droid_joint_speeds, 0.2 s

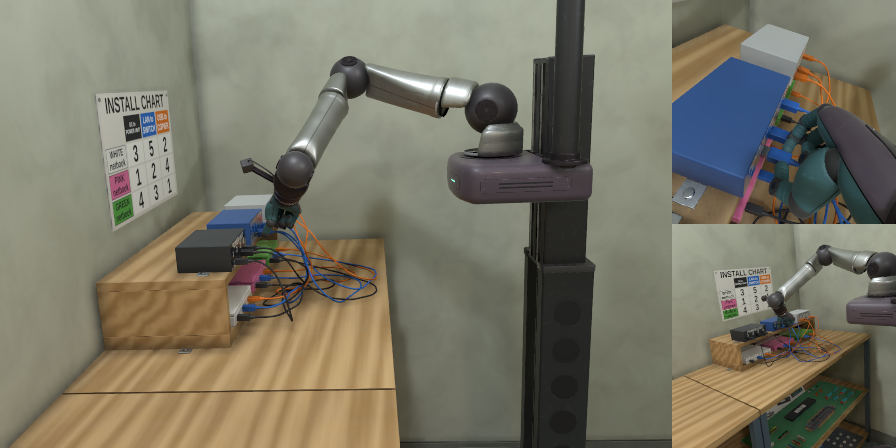R joints 21 76 59 96 70 -94 -5, 586 21 150, 41 -9 -91, -4 -100 8, 3, tips 19 34 106, 18 59 108, 7 45 63, -10 43 56, -22 42 51. Torso joints 847. Base. Camera 342 1432 496, 5 -97 -22, -100 -4 -5

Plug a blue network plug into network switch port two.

[-0.05, 0.03, 0.00, -0.09, 0.04, -0.05, 0.03, 1.00, 0.000, 0.000, 0.000, 0.000, 0.000, 0.000, 0.000, 0.000, 0.000, 0.000, 0.000, 0.000, 0.000, 0.000, 0.000, 0.000, 0.000, 0.000, 0.00]
